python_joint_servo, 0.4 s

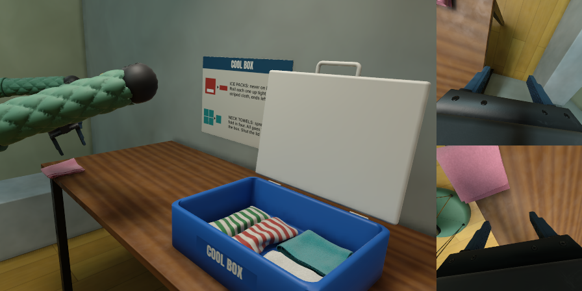R joints 111 35 -102 138 -96 85 25, 535 -42 136, 31 -6 -95, 93 -20 32, 83. L joints 97 57 -89 110 95 -95 49, 731 302 146, 0 0 -100, 7 100 0, 79. Torso joints 527. Camera -76 -1317 525, 74 61 -27, 64 -77 3
right.servo_j([1.942, 0.603, -1.782, 2.400, -1.672, 1.475, 0.433])
right.gripper.move(0.083)
left.servo_j([1.688, 0.995, -1.554, 1.921, 1.658, -1.654, 0.856])
left.gripper.move(0.079)
torso.move(0.527)

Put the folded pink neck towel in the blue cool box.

right.servo_j([1.934, 0.431, -1.802, 2.404, -1.807, 1.511, 0.558])
left.servo_j([1.688, 0.994, -1.555, 1.922, 1.657, -1.653, 0.858])
